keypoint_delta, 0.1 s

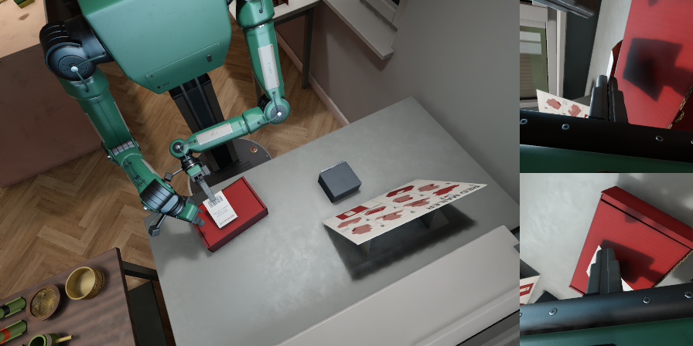R -290 875 256, 32 94 -13, -87 35 35, 0. L -262 894 351, 52 35 -78, -19 94 29, 0. Base. Camera 1049, -9 89 44, 99 10 0

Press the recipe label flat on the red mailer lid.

R534514508501501501501501501 L497518497503505504504497502 B500500500
